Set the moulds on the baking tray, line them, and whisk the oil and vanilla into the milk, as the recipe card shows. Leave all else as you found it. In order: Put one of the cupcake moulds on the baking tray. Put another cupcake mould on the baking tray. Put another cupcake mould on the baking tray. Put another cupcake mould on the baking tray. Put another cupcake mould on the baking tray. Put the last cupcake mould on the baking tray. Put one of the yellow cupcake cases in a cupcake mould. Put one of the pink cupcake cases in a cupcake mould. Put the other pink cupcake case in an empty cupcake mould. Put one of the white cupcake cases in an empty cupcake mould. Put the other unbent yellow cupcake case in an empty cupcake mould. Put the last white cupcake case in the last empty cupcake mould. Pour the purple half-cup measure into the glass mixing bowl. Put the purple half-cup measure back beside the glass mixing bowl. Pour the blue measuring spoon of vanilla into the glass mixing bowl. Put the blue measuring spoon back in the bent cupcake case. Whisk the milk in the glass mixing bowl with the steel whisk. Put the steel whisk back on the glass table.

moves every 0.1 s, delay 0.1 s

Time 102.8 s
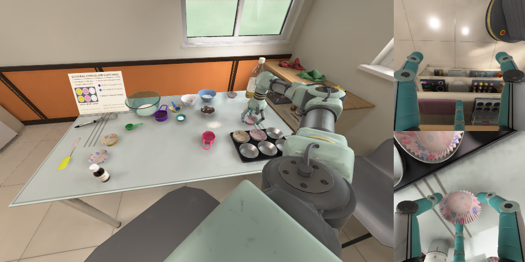C545 R582629405500600500430500571075t500455647i540523646m460523647e597557337 L375600136500600500577500564142t500582647i571459647m429459647e437554107 E460545

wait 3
Ri499499500
hold
hold
R501495499
R501490499i499500500
R501483499
R500477498
R500469497
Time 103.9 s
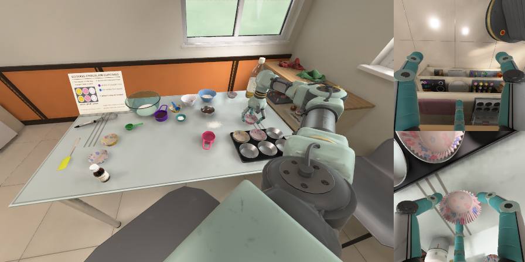C545 R583626405500600500430500571076t500455647i540523647m460523647e598556337 L375600136500600500577500564142t500582647i571459647m429459647e437554107 E460545

R500465492500502500500
R502470476500507500500
R505481458500512500500
R506491444500515500500e540491458 Le500500501
R506495438500517500500e539492455
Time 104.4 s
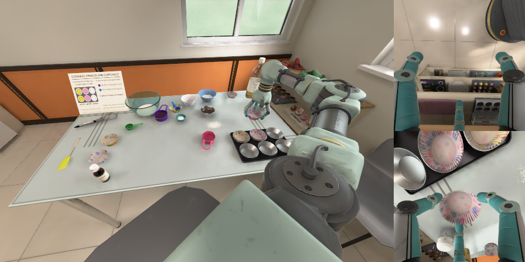C545 R583614398500600501435499576076t500455647i540523647m460523647e605552331 L375600136500600500577500564142t500582647i571459647m429459647e438554107 E460545

R505497437499518500500e535495453
R505496437499518501500e531492452
R505497438499518501500
R505497437499518501500
R505497437499518501500
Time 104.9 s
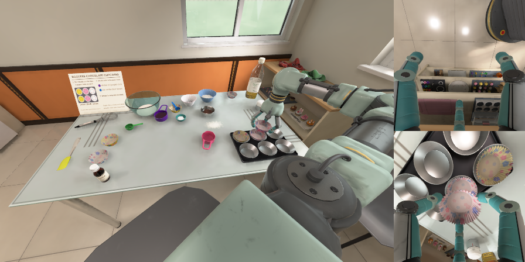C545 R586612371500600501457499590076t500455647i540523647m460523647e620548310 L375600137500600500577500564142t500582647i571459647m429459647e437554107 E460545

R505497441499517501500e518488451
R504498459499512501500
Ri500499500
R500500495m500499500
hold
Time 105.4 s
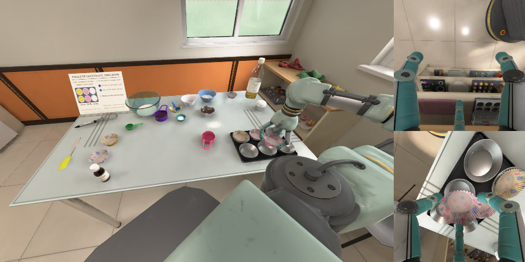C544 R588611350500600501478499597076t500455647i540523647m460523647e627544293 L375600137500600500577500564142t500582647i571459647m429459647e437554108 E460545

hold
Ri499500500
Rm501500500
R500499501
hold
R500500501
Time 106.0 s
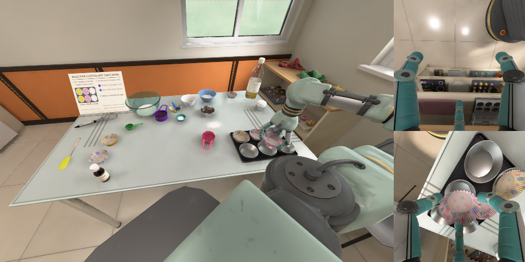C544 R587612350499600500478500597076t500455647i540523647m459523647e627544292 L375600137500600500577500564142t500582647i571459647m429459647e437554107 E460545

hold
hold
hold
R500509500500500499500t500502500i497499500m503498500
R499519501t500506499i491496499m508495499
R499526501t500511498i485492497m515492497
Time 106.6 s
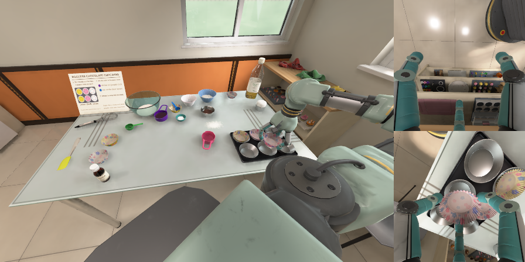C544 R588613350500600500478500598075t500456647i539523647m460523647e627544293 L375600137500600500577500564142t500582647i571459647m429459647e437554107 E460545

R500525501t500512498i485491497m516491497e499510505
R501520500t500508499i489493498m512494498e500510502
R500515500t500505499i493496499m507496499
R500509499t500502500i498499500m502499500
Rt500499500i500501500m499500500
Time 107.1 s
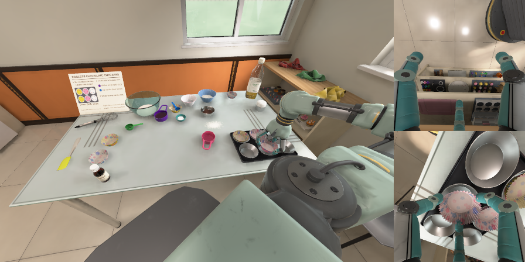C545 R587623350500600500478500597071t500457646i538522646m461522646e626548295 L375600137500600500577500564142t500582647i571459647m429459647e437554107 E460545

Rt500498500i501501500m498501500
Rt500497500i502501500m497501500
Rt500496500i504502500m497502500
Rt500491500i507504500m494504500
hold
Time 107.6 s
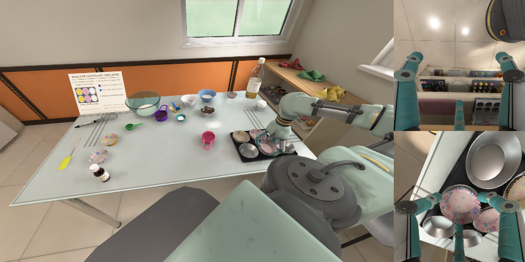C545 R587624350500600500478500597080t500453646i542524647m458524647e626548295 L375600137500600500577500564142t500582647i571459647m429459647e437554107 E460545

hold
hold
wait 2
R500485500
R501471498
R507465491500504500500e504489484
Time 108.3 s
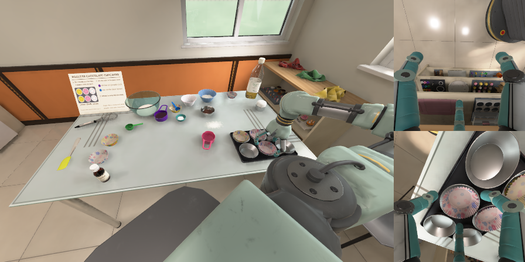C545 R587622350500600500478500597091t500446646i546527647m453527647e626548295 L375600137500600500577500564142t500582647i571459647m429459647e437554107 E460545

R514470481500509500500
R522478472500514500500
R526483467500517500500e507486456
R528486464500518500500e505487453
R526487466500517500500e503489454
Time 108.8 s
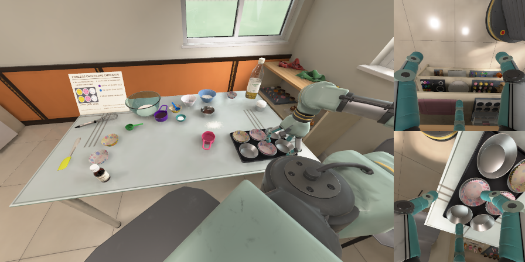C544 R595610341500600501495499600091t500446646i546527647m453527647e629542282 L375600137500600500577500564142t500582647i571459647m429459647e437554107 E460545

R518491476499512500500e502492467
Re501497485
R502499498
hold
hold
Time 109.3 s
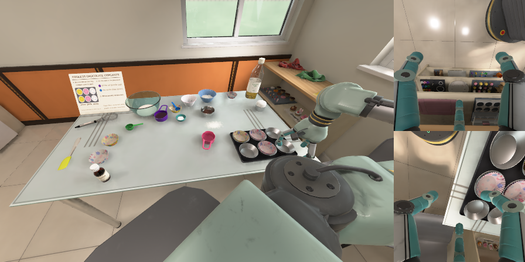C544 R601608333500600500508500600091t500446646i546527647m453527647e630539270 L375600137500600500577500564142t500582647i571459647m429459647e437554108 E460545

hold
hold
B499499502
B496495509
B492489519
B487483529
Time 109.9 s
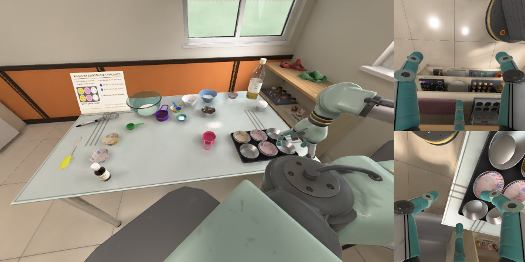C544 R602607333501600500508500600091t500446646i546527647m453527647e631539269 L375601137500600500577500564142t500582647i571459647m429459647e437554108 E460545

B483477538
B479472548
B476466557
B473462565
B470458571
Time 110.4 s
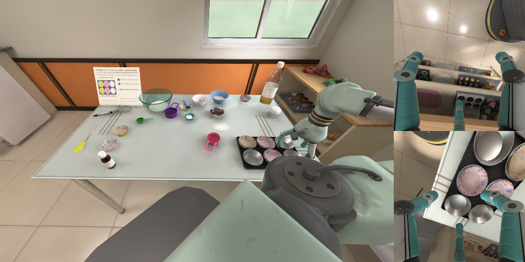C544 R601608333501600500508500600091t500446646i546527647m453527647e629539268 L375601137500600500577500564142t500582647i571459647m429459647e433554109 E460545

B468455576
B467451580
B466449584
B465448586
B465448587
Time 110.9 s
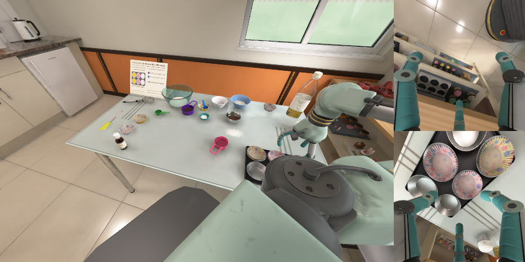C544 R601608333500600500508500600091t500446646i546527647m453527647e628539267 L375601137500600500577500564142t500582647i571459647m429459647e431554110 E460545

B465448586
B466450584
B467452581
B468454576
B470457571
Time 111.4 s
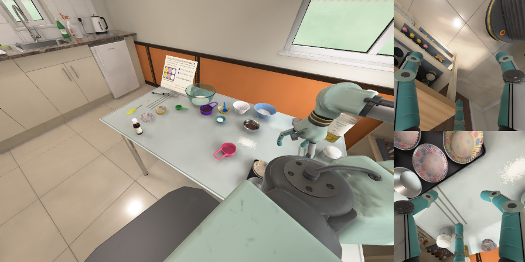C544 R601608333500600500508500600091t500446646i546527647m453527647e628539267 L375600137500600500577500564142t500582647i571459647m429459647e431554110 E460545

B473462564
B477467557
B480472548
B483477539
B487483529
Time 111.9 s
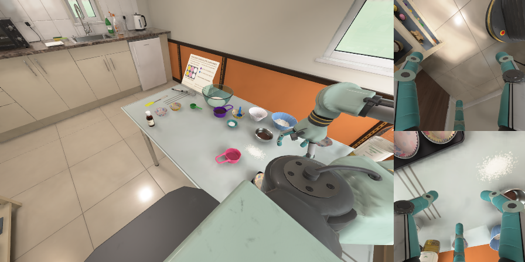C544 R601608333500600500508500600091t500446646i546527647m453527647e628539269 L375600137500600500577500564142t500582647i571459647m429459647e433554108 E460545

B492489519
hold
hold
hold
hold
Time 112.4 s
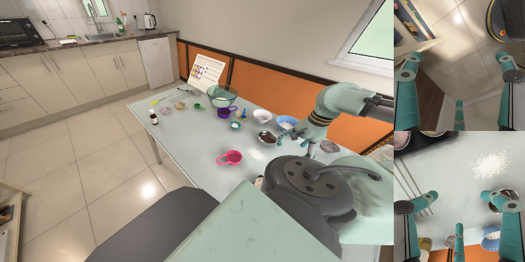C544 R601608333500600500508500600091t500446646i546527647m453527647e630539270 L375600137500600500577500564142t500582647i571459647m429459647e437554107 E460545

hold
hold
R521501508500503500500
R540503516500505500500e501508500
R556504521500507500500e501511503
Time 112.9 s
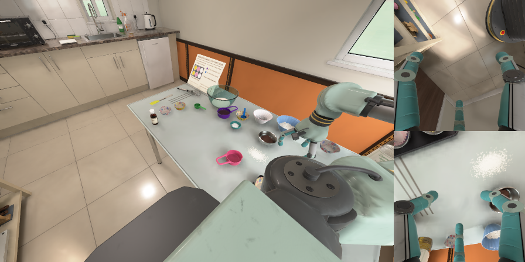C544 R605608334500600500510500600091t500446646i546527647m453527647e630539270 L375600137500600500577500564142t500582647i571459647m429459647e437554108 E460545

R559505522500507500500e501512508
R560504522500508500500e501513510
R559504522500508500500
R558504522500508499500
R558504522501507499500e498510524
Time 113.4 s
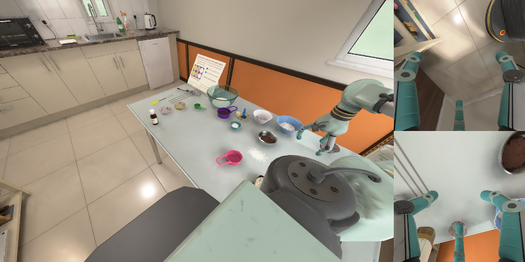C544 R631611344499600499521501598091t500446646i546527647m453527647e630545274 L375601137500600500577500564142t500582647i571459647m429459647e437554107 E460545

R559504522501507499500e497514530
R559504522501507499500e495515536
R555504521500507499500e492514541
R551503520500507499500
R538502515500506499500
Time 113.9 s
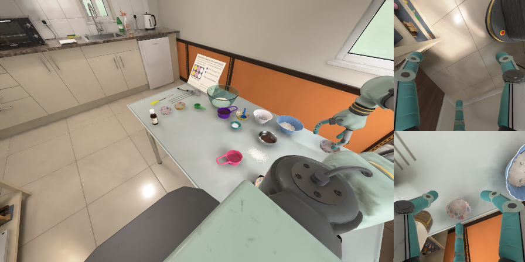C544 R656613353499600500532501595092t500446646i546527647m453527647e628550288 L375600137500600500577500564142t500582647i571459647m429459647e437554107 E460545

R521500509
R507499503
hold
hold
hold
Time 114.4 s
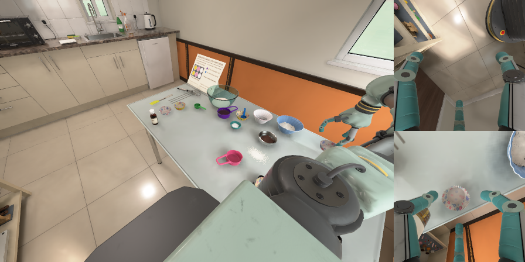C545 R664613356499600500536500593092t500446646i546527647m453527647e625552299 L375600137500600500577500564142t500582647i571459647m429459647e437554107 E460545

hold
hold
R499499501
hold
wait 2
R505512496
